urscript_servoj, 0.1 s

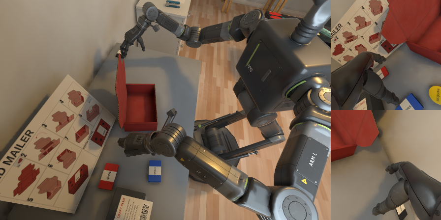R joints 42 39 -7 87 51 -85 -14, 564 -370 900, 0 0 -100, 93 36 0, 96, tips 15 -12 123, 24 105 124, 6 106 125, -10 40 66, -21 39 59. L joints 80 48 -78 93 68 -57 22, 578 196 901, -1 0 -100, -90 44 0, 96, tips 15 12 123, 23 -106 124, 6 -107 125, -10 -40 66, -22 -39 60. Torso joints 267. Base. Camera 575 423 1503, -17 -53 -83, -98 16 10
servoj([0.7245, 0.6746, -0.1212, 1.5195, 0.8926, -1.4912, -0.2517]) # right
rq_move(0) # right
set_thumb([0.015, -0.012, 0.123]) # right
set_index([0.024, 0.105, 0.124]) # right
set_middle([0.006, 0.106, 0.125]) # right
set_ring([-0.010, 0.040, 0.066]) # right
set_little([-0.021, 0.039, 0.059]) # right
servoj([1.3888, 0.8345, -1.3651, 1.6225, 1.1858, -0.9924, 0.3823]) # left
rq_move(0) # left
set_thumb([0.015, 0.012, 0.123]) # left
set_index([0.023, -0.106, 0.124]) # left
set_middle([0.006, -0.107, 0.125]) # left
set_ring([-0.010, -0.040, 0.066]) # left
set_little([-0.022, -0.039, 0.060]) # left
set_torso([0.267])
set_base([0.000, 0.000, 0.0000])

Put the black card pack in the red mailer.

servoj([0.7085, 0.6847, -0.1091, 1.5531, 0.8993, -1.4994, -0.2395]) # right
set_thumb([0.015, -0.013, 0.123]) # right
set_index([0.024, 0.106, 0.124]) # right
set_ring([-0.011, 0.040, 0.067]) # right
set_little([-0.021, 0.039, 0.060]) # right
servoj([1.3910, 0.8528, -1.3629, 1.6554, 1.1774, -0.9970, 0.3991]) # left
rq_move(1) # left
set_index([0.023, -0.106, 0.125]) # left
set_little([-0.021, -0.038, 0.060]) # left
set_base([0.019, -0.004, -0.0080])
